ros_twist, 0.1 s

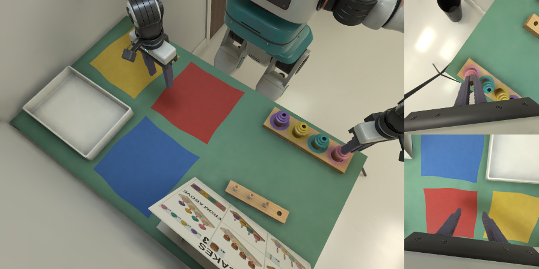R 476 -105 915, 0 0 -100, 0 -100 0, 64. L 279 484 873, 0 0 -100, 77 -64 0, 11. Base. Camera 749 289 1590, -28 -23 -93, -64 77 0

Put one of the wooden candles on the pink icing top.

right_twist: {linear: {x: 0.000, y: 0.000, z: 0.000}, angular: {x: 0.00, y: 0.00, z: 0.00}}
right_gripper: {position: 0.064}
left_twist: {linear: {x: 0.000, y: 0.000, z: 0.000}, angular: {x: 0.00, y: 0.00, z: 0.00}}
left_gripper: {position: 0.030}
cmd_vel: {linear: {x: 0.000, y: 0.000}, angular: {z: 0.00}}
